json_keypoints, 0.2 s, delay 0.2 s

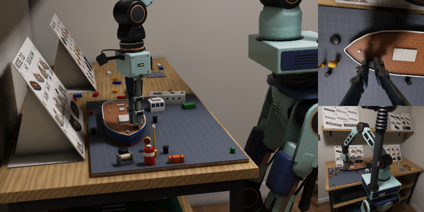R 521 227 894, 0 -1 -100, 34 -94 0, 14. Base. Camera 646 1596 1321, -13 -95 -28, -99 15 -4
{"arm": {"points": [520.8, 228.1, 1014.0, 515.0, 243.6, 893.9, 526.5, 211.3, 894.1]}, "base": [0.0, 0.0, 0.000]}

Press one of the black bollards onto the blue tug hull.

{"arm": {"points": [519.9, 227.2, 1011.6, 516.7, 236.9, 891.6, 523.5, 218.0, 891.5]}, "base": [-0.3, -0.2, 0.000]}
